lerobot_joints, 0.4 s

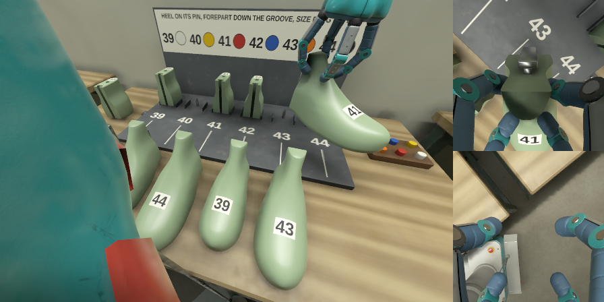R joints 81 89 -86 136 -107 67 29, 383 -325 225, 31 -1 -95, -72 -66 -23, 65, tips 0 -40 123, 39 0 123, 0 39 123, -39 0 123. L joints 75 48 -66 99 -97 96 102, 466 201 215, 1 10 -100, 79 60 7, 33, tips 0 25 122, 28 0 122, 0 -22 122, -21 0 121. Torso joints 512. Base. Head 51 43. Camera 129 64 311, 46 57 -68, 78 -63 0
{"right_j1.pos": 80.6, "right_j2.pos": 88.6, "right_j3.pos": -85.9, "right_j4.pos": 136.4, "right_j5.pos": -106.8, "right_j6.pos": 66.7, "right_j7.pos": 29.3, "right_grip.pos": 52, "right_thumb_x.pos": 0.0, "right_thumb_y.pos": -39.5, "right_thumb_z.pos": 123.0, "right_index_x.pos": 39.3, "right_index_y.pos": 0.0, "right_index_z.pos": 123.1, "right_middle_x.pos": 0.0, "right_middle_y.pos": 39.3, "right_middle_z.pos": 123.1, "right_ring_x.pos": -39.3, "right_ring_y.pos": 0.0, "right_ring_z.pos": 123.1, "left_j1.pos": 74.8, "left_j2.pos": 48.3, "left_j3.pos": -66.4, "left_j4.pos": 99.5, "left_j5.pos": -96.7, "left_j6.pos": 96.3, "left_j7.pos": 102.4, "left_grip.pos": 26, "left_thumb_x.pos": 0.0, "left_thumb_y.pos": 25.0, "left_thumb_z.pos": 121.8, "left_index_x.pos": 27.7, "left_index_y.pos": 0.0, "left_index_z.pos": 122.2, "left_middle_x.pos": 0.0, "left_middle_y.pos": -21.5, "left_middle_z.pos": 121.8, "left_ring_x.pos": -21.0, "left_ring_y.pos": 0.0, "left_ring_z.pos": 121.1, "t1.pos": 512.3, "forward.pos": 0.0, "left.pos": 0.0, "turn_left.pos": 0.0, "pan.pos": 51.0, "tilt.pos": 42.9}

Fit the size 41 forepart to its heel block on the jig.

{"right_j1.pos": 80.6, "right_j2.pos": 88.6, "right_j3.pos": -85.9, "right_j4.pos": 136.5, "right_j5.pos": -106.9, "right_j6.pos": 66.7, "right_j7.pos": 29.4, "right_grip.pos": 52, "right_thumb_x.pos": 0.0, "right_thumb_y.pos": -39.4, "right_thumb_z.pos": 123.0, "right_index_x.pos": 39.6, "right_index_y.pos": 0.0, "right_index_z.pos": 123.1, "right_middle_x.pos": 0.0, "right_middle_y.pos": 39.6, "right_middle_z.pos": 123.1, "right_ring_x.pos": -39.6, "right_ring_y.pos": 0.0, "right_ring_z.pos": 123.1, "left_j1.pos": 70.9, "left_j2.pos": 64.2, "left_j3.pos": -62.8, "left_j4.pos": 106.4, "left_j5.pos": -93.8, "left_j6.pos": 93.8, "left_j7.pos": 76.8, "left_grip.pos": 15, "left_thumb_x.pos": 0.0, "left_thumb_y.pos": -2.8, "left_thumb_z.pos": 105.0, "left_index_x.pos": -12.3, "left_index_y.pos": 1.0, "left_index_z.pos": 95.2, "left_middle_x.pos": 0.5, "left_middle_y.pos": 10.7, "left_middle_z.pos": 99.5, "left_ring_x.pos": 10.3, "left_ring_y.pos": 0.5, "left_ring_z.pos": 99.2, "t1.pos": 512.4, "forward.pos": 0.2, "left.pos": 0.0, "turn_left.pos": 0.0, "pan.pos": 51.0, "tilt.pos": 42.9}
